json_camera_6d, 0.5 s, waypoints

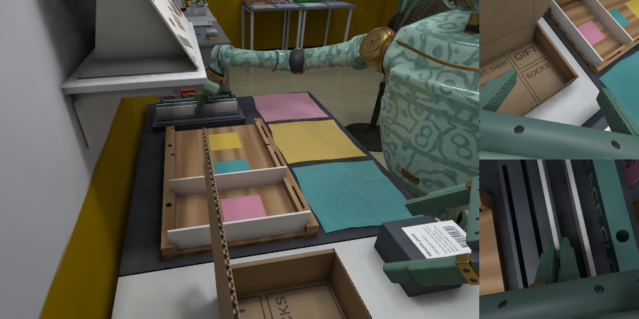R -155 -194 1117, -49 77 42, -17 -56 81, 5. L 203 91 357, -57 36 74, 57 -47 67, 110. Base. Camera 522, -1 -82 -57
{"right": {"position": [-0.155, -0.194, 1.117], "rotation": [-0.855, -0.324, -0.405, -0.174, -0.556, 0.813], "gripper": 0.005}, "left": {"position": [0.203, 0.091, 0.357], "rotation": [-0.590, -0.804, -0.066, 0.571, -0.474, 0.670], "gripper": 0.110}, "base": [0.000, 0.000, 0.000]}

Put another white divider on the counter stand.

{"right": {"position": [-0.154, -0.227, 1.091], "rotation": [-0.856, -0.325, -0.403, -0.173, -0.554, 0.814], "gripper": 0.000}, "left": {"position": [0.203, 0.092, 0.357], "rotation": [-0.590, -0.805, -0.066, 0.571, -0.474, 0.670], "gripper": 0.110}, "base": [0.000, 0.000, 0.000]}
